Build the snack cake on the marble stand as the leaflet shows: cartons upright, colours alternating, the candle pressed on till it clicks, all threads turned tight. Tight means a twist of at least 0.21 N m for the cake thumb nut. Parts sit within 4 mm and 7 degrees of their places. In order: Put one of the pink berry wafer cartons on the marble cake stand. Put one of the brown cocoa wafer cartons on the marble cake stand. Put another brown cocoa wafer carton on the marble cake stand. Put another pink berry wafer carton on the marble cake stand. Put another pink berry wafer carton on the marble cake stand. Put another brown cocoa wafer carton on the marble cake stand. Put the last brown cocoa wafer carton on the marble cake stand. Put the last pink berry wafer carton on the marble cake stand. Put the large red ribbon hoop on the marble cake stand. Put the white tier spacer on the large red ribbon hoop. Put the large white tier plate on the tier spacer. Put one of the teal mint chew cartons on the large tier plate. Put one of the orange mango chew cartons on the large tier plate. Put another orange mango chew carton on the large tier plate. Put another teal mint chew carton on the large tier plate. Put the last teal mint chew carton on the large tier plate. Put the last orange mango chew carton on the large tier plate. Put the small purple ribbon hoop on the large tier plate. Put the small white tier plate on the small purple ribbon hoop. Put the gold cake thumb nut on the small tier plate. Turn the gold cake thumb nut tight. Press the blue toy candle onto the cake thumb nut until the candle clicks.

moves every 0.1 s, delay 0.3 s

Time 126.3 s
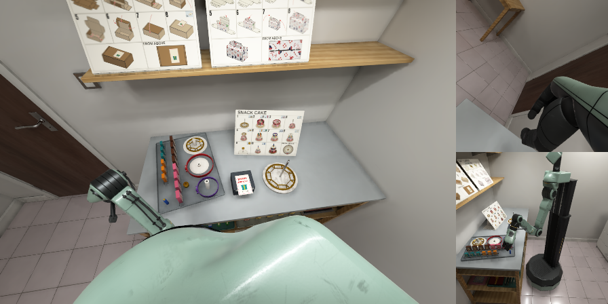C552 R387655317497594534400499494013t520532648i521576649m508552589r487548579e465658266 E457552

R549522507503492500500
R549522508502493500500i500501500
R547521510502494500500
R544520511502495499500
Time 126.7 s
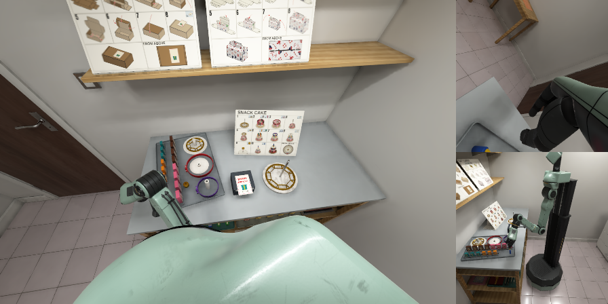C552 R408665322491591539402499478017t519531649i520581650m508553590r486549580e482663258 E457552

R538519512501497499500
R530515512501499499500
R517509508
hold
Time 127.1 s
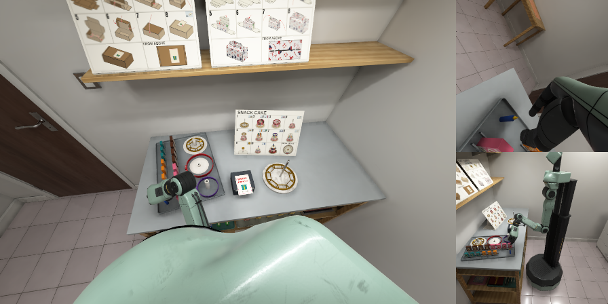C552 R428674326486590541405499469017t519531649i520581650m508553590r486549580e491664248 E457552

hold
R500500501
R501500502
R501500508
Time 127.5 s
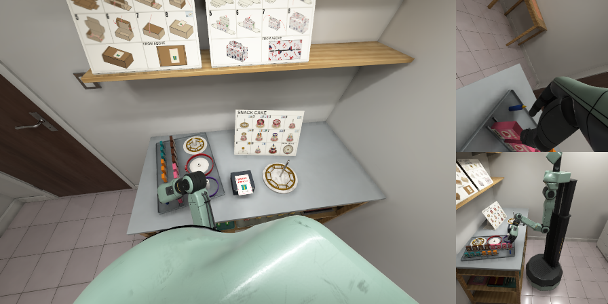C552 R434677329486590542405499469017t519531649i520581650m508553590r486549580e492664246 E457552

R502502514500501499500
R502514511
R501526504
R500527499
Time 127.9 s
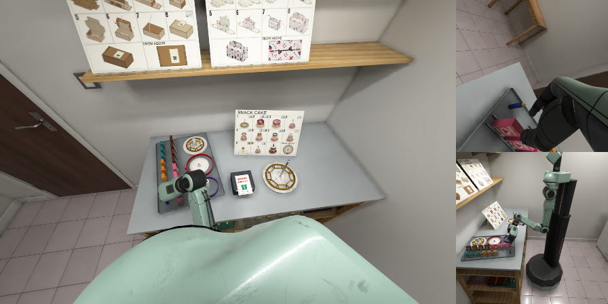C552 R435677331486590542405500469017t519531649i520581650m508553590r486549580e492664248 E457552

R500520498
R500510499
hold
hold
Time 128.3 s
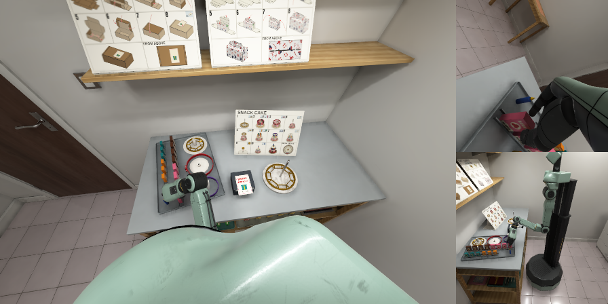C552 R435687333487590542405501470017t519531649i520581650m508553590r486549580e492664247 E457552

R500500500
Rt500504499i500498500
Rt500507499i500495500
Ri500495500
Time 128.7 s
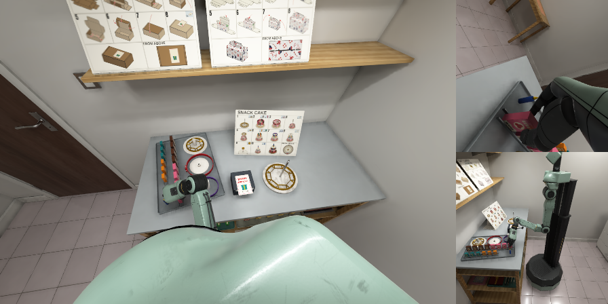C552 R435688333487590542405501470017t519531649i520581650m508553590r486549580e493664245 E457552

Rt500504500i500494500
Rt500503500i501494500
Rt500503500i501494500
Rt500504500i501494500
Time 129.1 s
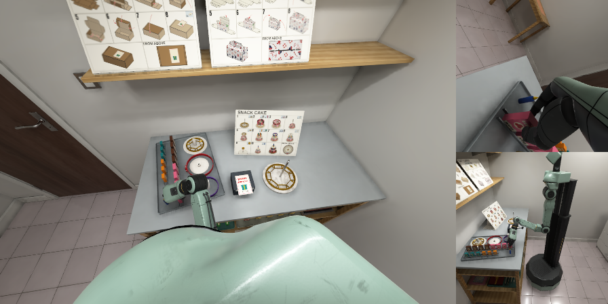C552 R435689333487590542405501470009t519537648i521577650m508553589r486549580e493664245 E457552

Rt500502499i500496499r500500499
Rt501506498i501493497m500500497r500500497
Rt501510497i501490496m500500496r500500496
R500498500i501491497m500500496r500500496
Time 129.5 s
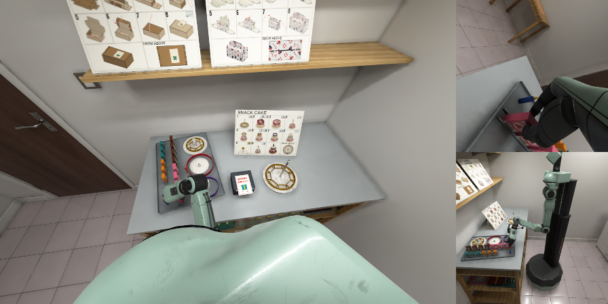C552 R435688333487590542405501470005t519538649i521572651m508553589r486549580e492664245 E457552

R502485501500501500500t501511497m500500496r500500497
R506472504500503500500m500500496r500500497
R515468511500509500500m500500496r500501497
R525470517499514500500
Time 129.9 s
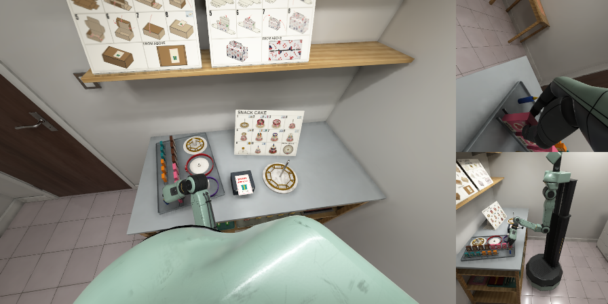C552 R435687333487590542405501470004t519539648i521571650m508553585r486549575e493664245 E457552

R531476520499517500500m500500496r500501497
R532481520500518500500
R532484518500518500500m500500497r500501497
R533487518500518499500m500501497r500501497
